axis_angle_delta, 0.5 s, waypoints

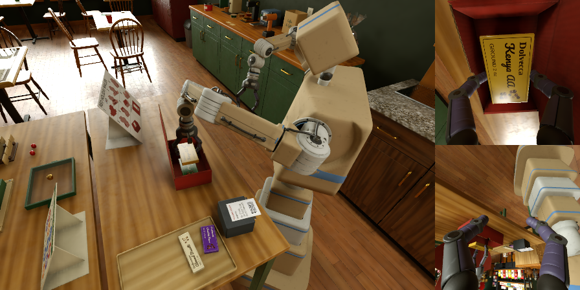R 334 -263 175, 0 43 -90, -100 0 0, 66, tips 0 -42 146, 0 41 146. L 486 125 118, 2 1 -100, 77 64 2, 69, tips 0 45 146, 0 -41 146. Base. Camera 89 780 825, 27 -70 -66, -93 -38 2

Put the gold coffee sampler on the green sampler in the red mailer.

right position: 0.0 0.0 0.0; thumb: 0.0 0.0 0.0; index: 0.0 0.0 0.0
left position: 0.3 -0.1 -6.9; rotation: 0.61 -0.25 0.75 0.2; gripper: 5.4; thumb: 0.0 -1.5 -0.2; index: 0.0 2.2 -0.4
base: 0.0 0.0 -0.1
